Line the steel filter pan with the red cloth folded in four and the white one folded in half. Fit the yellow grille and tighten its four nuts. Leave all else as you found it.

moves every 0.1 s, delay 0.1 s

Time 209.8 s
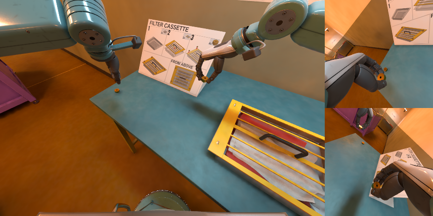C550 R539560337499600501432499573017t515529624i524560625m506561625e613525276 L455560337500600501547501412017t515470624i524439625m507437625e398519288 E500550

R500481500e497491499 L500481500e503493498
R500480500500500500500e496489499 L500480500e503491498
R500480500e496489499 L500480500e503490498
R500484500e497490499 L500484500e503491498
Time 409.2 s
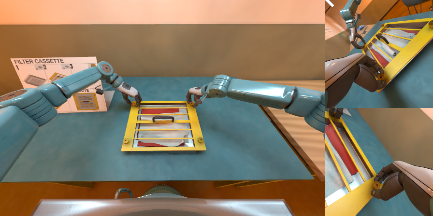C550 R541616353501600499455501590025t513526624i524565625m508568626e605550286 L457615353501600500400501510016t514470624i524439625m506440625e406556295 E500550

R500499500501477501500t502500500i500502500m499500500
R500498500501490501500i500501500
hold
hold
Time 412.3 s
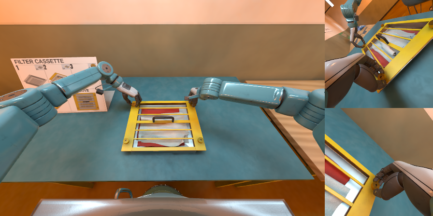C550 R541615354500600500505500600014t508532623i525560625m506560624e601552289 L457616353501600500400501510016t514470624i525439625m506440625e406556295 E500550

hold
R499500500500498500500t514517495i497490497m500494498
R499500499500496500500t506507499i499496499m500497499
R499499499500496500500t500499500i500501500m500501500
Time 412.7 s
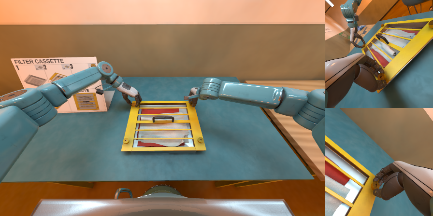C550 R541615354500600500504500600014t508531623i525560625m506560624e601552289 L457616353501600500400501510016t514470624i525439625m506440625e406556295 E500550

R499500500500493500500i500501500m500501500
R499500499499476500500t500498500i500502500m500502500e509493495
R499500498499459500500t501498500i500502500m500502500e514483493 Lt500480494i497512496
R499500498500457500500t501496500i500505500m500504500
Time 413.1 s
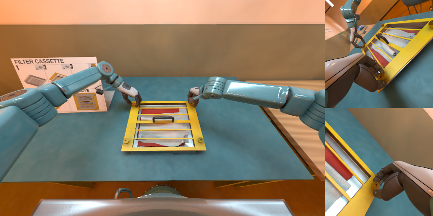C550 R541615354500600499478501598019t508529624i526563626m506563625e603551287 L457616353501600500400501510016t514470624i525439625m506440625e406556295 E500550

R500500500500462500500t504496501i499507500m500506500
R500500500500466500500t505497501m500507500
R500499501501476501500t505499500i499502499m500503500
R500499500501489501500i499500500
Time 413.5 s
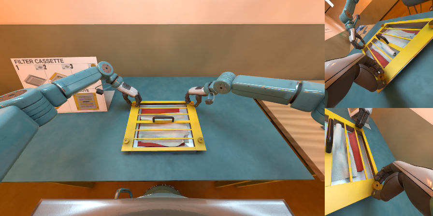C550 R541615354500600500431500573030t512525624i525570626m506570625e605546286 L457615353501600500400501510016t515470624i524439625m506440625e406556295 E500550

Rt502500500
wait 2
Rt501500500
Rt501503500i500495499m501497500
Rt501505500i500494500m501496500
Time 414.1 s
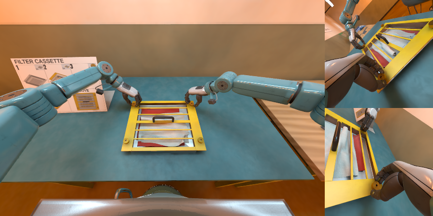C550 R541615354500600500428500569029t515525624i524569626m506569625e605547286 L457615353501600500400501510016t515470624i524439625m506440625e406556295 E500550

Rm500496500
Rt500504500i500495500m500496500
Rt500499500i500494500m500496500
Ri500499500m500496500
Rt500506498i499497499m500499499
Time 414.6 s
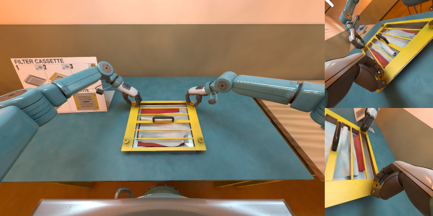C550 R541615354500600500428500569020t515527625i524562626m507564625e605547286 L457615353501600500400501510016t515470624i524439625m506440625e406556295 E500550

Rt501516496i498494498m499496498
Rt502522493i498490496m499493496
Rt502521493m499492496
R500499500i498489496m500491496
Rm500492497
R500499500500502500500
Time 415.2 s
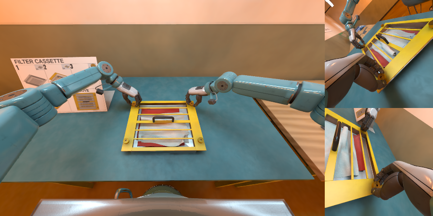C550 R541616354500600500428500569017t515530624i524561625m506563624e605547286 L457615353501600500400501510016t515470624i524439625m506440625e406556295 E500550

R500499500500509500500
R500499500500516500500e500493501
R500499500500518500500
R500499501500518500500
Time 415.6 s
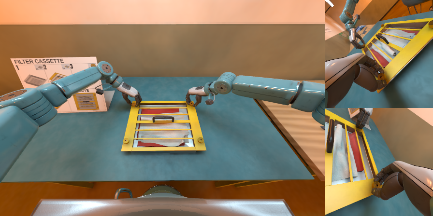C550 R541616353500600500437500577017t514531624i524561625m506563625e605546286 L457615353501600500400501510016t515470624i524439625m506440625e406556295 E500550

R501499501500519500500
R501499501500519500500t507520494m500491497
R501499501500519500500
R502499501500519500500
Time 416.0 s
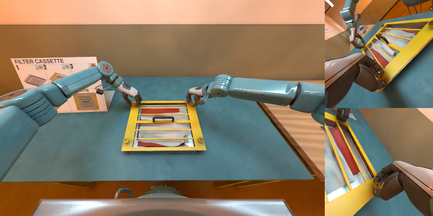C550 R541616353500600500459500591016t510531623i524560625m506563625e605546287 L457615353501600500400501510016t515470624i524439625m506440625e407556295 E500550

R502499501500520500500t511520494i498491497m499490496
R502499501500520499500e493501505
R501499500500519499500t513520494
R500499500500517500500
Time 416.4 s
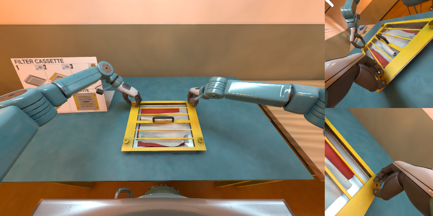C550 R541615354500600500485500599015t509531623i524560625m506562625e603548288 L457615353501600500400501510016t515470624i524439625m506440625e406556295 E500550

R500499500500510500500
R499499500t515520493i497489496m500494497
R499499500500501500500
hold
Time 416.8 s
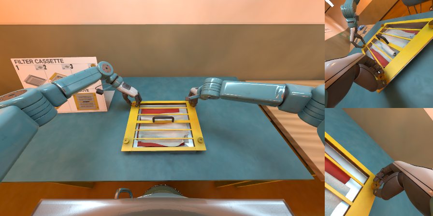C550 R541616354500600500501500600014t509532623i525561625m506560624e601549289 L457615353501600500400501510016t515470624i524439625m506440625e406556295 E500550

R499499500500500500500t511513497i498492498m500497499 Lt500486496i498509497m500505498
R499499500500498500500t503503500i499498500m500499500 L500500499500498501500t500497499i499502499m500501499
R499499500500496500500t500499500i500501500m500501500 L500500499500496501500t500501500i500499500m500499500
R499500499500496500500t500499500i500502500m500501500 L500500499500495501500t500501500i500499500m500498500
R499500499500493500500t501499500m500502500 L500500499500490500500t500502500i500498500m500498500
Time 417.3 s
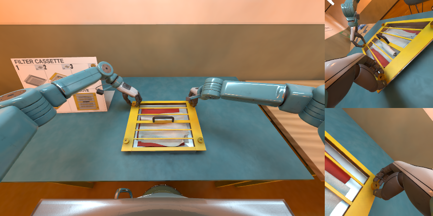C550 R541615354500600500498500600016t508530624i525561626m505561624e601549289 L457615353500600500400500507018t515472624i524437625m506439625e406556295 E500550

R499500499500482500500t501498500i500502500m500503500 L499500500501473500500t500502500i500498500m500498500
R499500499500474500500t503495500i499506499m500506500 L498500501501459501500t500504500i500495500m500493500
R499500499500473500500t505495500m501507500e507490496 L499499500500456500500t500502500
R500500500499475500500t505497501i499504500m501504501 L501499500500460499500
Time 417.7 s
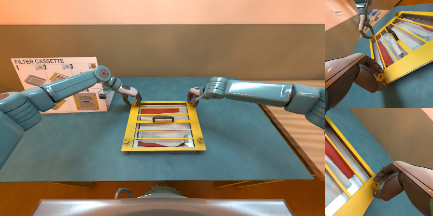C550 R541615354500600500474500597022t509527624i525565625m505565624e604548287 L457616353499600500404499471025t515475625i524434625m506435625e397556290 E500550

R501500501499476500500 L501500500500462499500m500499500
R501500500500476500500t502500501 L501500500500463500500
R500500500501477500500 L500499500500463500500
R500500500500476500500t501500500 L500500500500460500500
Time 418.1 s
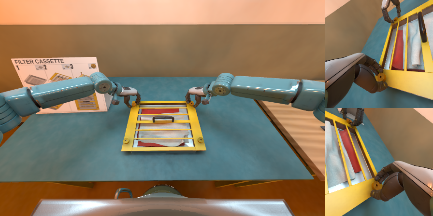C550 R541616354500600500441500581030t514524625i524569625m506569625e605544287 L457616353499600499435499424029t514476625i524432625m506431625e391552287 E500550

R500500500500472500500 L500500501501455500500
R500500500500468500500 L500499502501450500500
R500501500500466500500 L499499501501447500500
R499500499500465500500 L499500501501445500500
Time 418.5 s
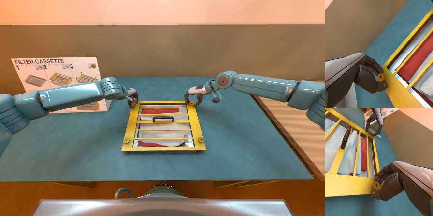C550 R541615354500600500414500552029t514524625i524569625m506569625e603548288 L457616354500600499494499400029t514476625i524432625m506431625e395556289 E500550

R499500499500465500500 L500500501501445500500e542511520
R500500500501469500500 L500500500500450501500
R500500500501481500500 L500500499499470501500
L500501499499489501500
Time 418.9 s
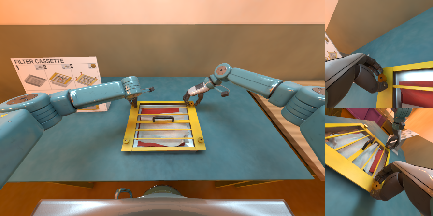C550 R541615354500600500400500505029t514524625i524569625m506569625e594553293 L457615354500600500565500424029t514476625i524432625m506431625e411560296 E500550

L500500499
L500500499500500500500
L500500500
hold
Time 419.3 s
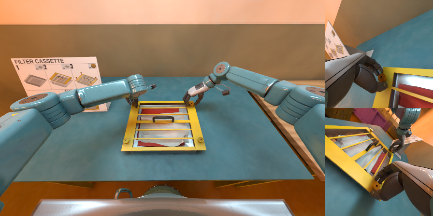C550 R541615354500600500400500499029t514524625i524569625m506569625e593553294 L457615353500600500572500431029t514476625i524432625m506431625e413561297 E500550

Rt501502500i500499500 Lt501498500i500501500
Rt501506500i500495500m500495500 Lt501494500i500505500m500505500
hold
Rt500506500i500495500m500495500 Lt500495500i500505500m500505500
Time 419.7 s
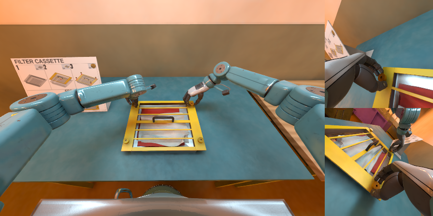C550 R541615354500600500400500499024t515527625i524566625m506566625e593553294 L457615353500600500572500431024t515473625i524434625m506433625e413561297 E500550

Rt500500499i500495500m500495500 Lt500500499i500505500m500505500
Ri500495500m500499500 Li499501500m500505500
Ri500494500 Lm500505500
Rt500508499i499498499m500497499 Lm500503500
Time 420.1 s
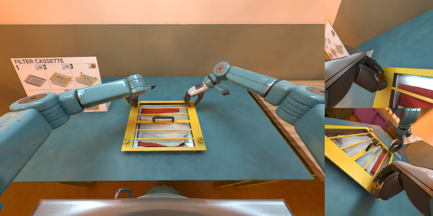C550 R541615354500600500400500499020t515527624i524562626m507563626e593553294 L457615353500600500572500431020t515473624i524437626m506438626e413561297 E500550

Rt501516497i499496498m500493498 Lt501491498i500506498m500503498
Lt501485497i499509498m500505497
Rt501515496i499494498m499493497 Lt501487497i499508498
Rt501515496 Lt501486496i499508498m500506497
Rm499492497
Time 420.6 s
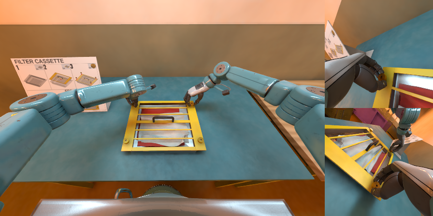C550 R541615354500600500400500499017t515530625i524561625m506563626e593553294 L457615353500600500572500431017t515471624i524438626m506440625e413561297 E500550

Rt501515495 L500500500500505500500t502486496
L500500501500513500500t502485496i498509497
L501500501500518500500m499506497
L501500500500520500500t501484495i498510497m499507497
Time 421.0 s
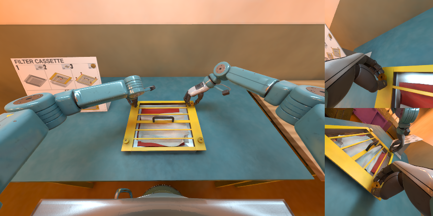C550 R541615354500600500400500499017t515530624i524561625m506563626e593553294 L456615353500600500563500423017t516471624i524438626m506441625e411561296 E500550

L501500500500520500500t500481494i498511496
Rt501517495i498493498m500492497 L501500500500520500500t499480494i498512496m500507497e484493494
Rt501519494i498492497m500491496 L501500501500520499500t498481494
L501500501500520499500t497481494
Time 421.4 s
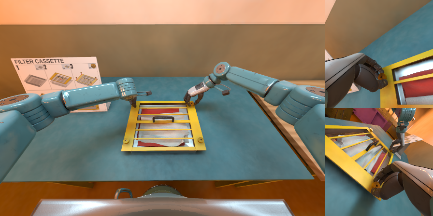C550 R541615354500600500400500499017t515530624i524561625m506563625e593553294 L457615353499600500538500408015t519470624i524438626m505442624e404559293 E500550

L501500500500520500500t496481494
L501500500500520500500
Rt502521493i499491497m500490496 L502500500500520500500
L502500500500520499500t493481494
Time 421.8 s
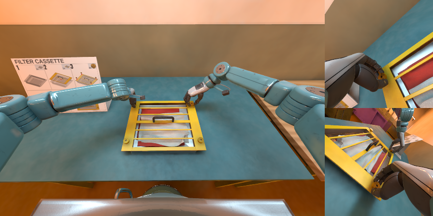C550 R541615354500600500400500499017t515530624i524560625m506562625e593553294 L456615354499600500511500401015t520470624i524438626m505442624e398558290 E500550

L502500500500515499500
hold
L502500500500503500500t491482494m501505498
hold
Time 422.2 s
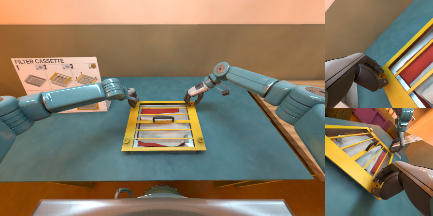C550 R541615354500600500400500499017t515530624i525560625m507562625e593553294 L456615354500600500495500400014t521470624i524438626m505443624e395557288 E500550

Lt490482494
Lt493483494m500504498
L502500500500499500500t495492498i499506498m500502499
L502500500500497500500t500501500i500499500m500499500
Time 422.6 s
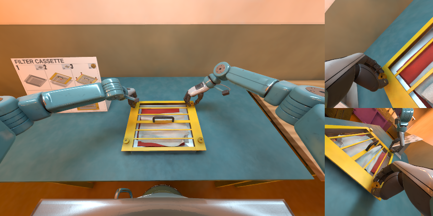C550 R541615354500600500400500499017t515530624i525560625m507562625e593553294 L456615354500600500494500400015t521470624i524438626m505442624e394557288 E500550

L502500500499496500500
L502500500499496500500t499501500i500499500m500498500
L502500500500483500500t499502500i500498500m500497500e511501507
L502500500500463500500t499503500i500497500m500496500
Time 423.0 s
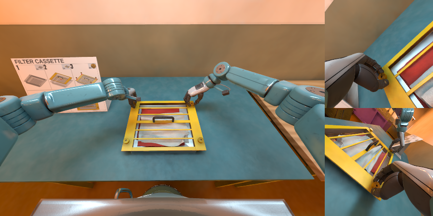C550 R541615354500600500400500499017t515530624i525560625m507562625e593553294 L456615354499600500502500400019t522472624i524436626m505441624e396557289 E500550

Rt501519494i498493498m499491496 L501500500500450500500t497505500i500494499m501490500
Rt501515496i498495498m499493497 L500500500500445500500t496503500i500496499m501490500e544510519
L499500499501458501500t496501500i500498500m501493501
L500499499501480501500t497499500m500499501
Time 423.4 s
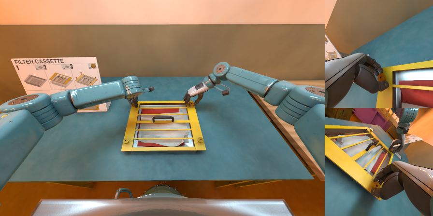C550 R541615354500600500400500499017t515530624i524561625m506563625e593553294 L457615354501600500565499424030t518476624i524431625m506431624e409560295 E500550

L499501499500494501500t498499500i500501500
Lm500501500
Li500501500
L500500500500500500500t499495500i500505500m500505500
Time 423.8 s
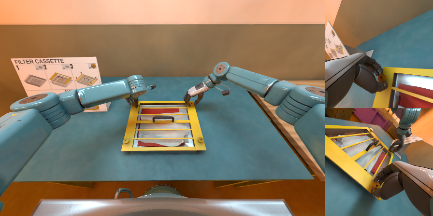C550 R541615354500600500400500499017t515530624i524561625m506563625e593553294 L457615353500600500572500431029t516476624i524431625m506431625e413561297 E500550

hold
Li500505500m500505500
Lt500501500i500505500m500505500
Li500505500m500505500
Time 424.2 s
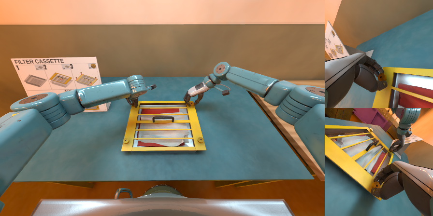C550 R541615354500600500400500499017t515530624i524561625m506563625e593553294 L457615353500600500572500431021t515473625i524436625m506436625e413561297 E500550

Li500501500m500503500
Lt501490498i499503499m500502499
Rt500517495i499493498m500491496 Lt501481495i498506498m500505497
Lt502477493i498510497m500508496
hold
